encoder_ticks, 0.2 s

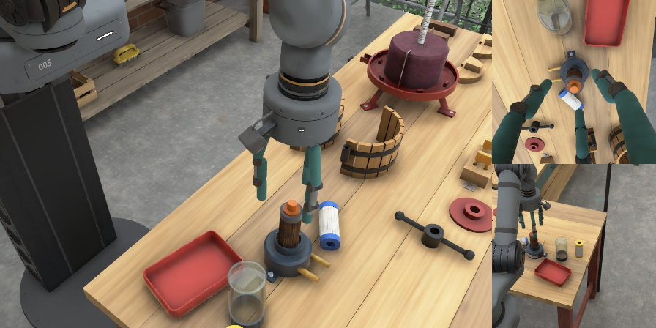R joints 10 -24 43 94 -14 51 -122, 610 71 929, 0 -1 -100, -84 -54 0, 78. Torso joints 804. Base. Camera 863 -373 1465, -45 58 -68, 79 61 0
2158,1777,2534,3113,1888,2626,665,78,804,0,0,2048

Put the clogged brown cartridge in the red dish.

2159,1771,2577,3121,1909,2565,684,78,804,0,0,2048
